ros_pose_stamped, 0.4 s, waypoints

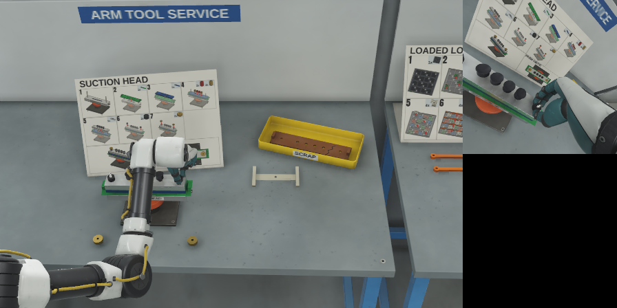R 567 -434 141, -1 1 -100, 100 -1 -1, 11, tips 14 33 124, 24 58 126, 6 59 125, -10 43 56, -22 42 51. Base. Camera -596 -686 1379, 71 6 -70, 4 -100 -5
pose: {position: {x: 0.5668, y: -0.4341, z: 0.1408}, orientation: {x: -0.712, y: -0.702, z: -0.001, w: 0.005}}
gripper: {position: 0.0106}
thumb: {thumb_x: 0.0136, thumb_y: 0.0328, thumb_z: 0.1242}
index: {index_x: 0.0242, index_y: 0.0579, index_z: 0.1258}
middle: {middle_x: 0.0056, middle_y: 0.0588, middle_z: 0.1250}
ring: {ring_x: -0.0098, ring_y: 0.0430, ring_z: 0.0558}
little: {little_x: -0.0220, little_y: 0.0422, little_z: 0.0505}
base: {forward: 0.0000, left: 0.0000, turn_left: 0.000}

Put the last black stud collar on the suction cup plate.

pose: {position: {x: 0.5675, y: -0.4344, z: 0.1394}, orientation: {x: -0.714, y: -0.701, z: 0.000, w: 0.004}}
gripper: {position: 0.0247}
thumb: {thumb_x: 0.0141, thumb_y: 0.0209, thumb_z: 0.1243}
index: {index_x: 0.0248, index_y: 0.0709, index_z: 0.1252}
middle: {middle_x: 0.0056, middle_y: 0.0712, middle_z: 0.1248}
ring: {ring_x: -0.0099, ring_y: 0.0421, ring_z: 0.0577}
little: {little_x: -0.0218, little_y: 0.0412, little_z: 0.0520}
base: {forward: -0.0001, left: 0.0008, turn_left: 0.000}
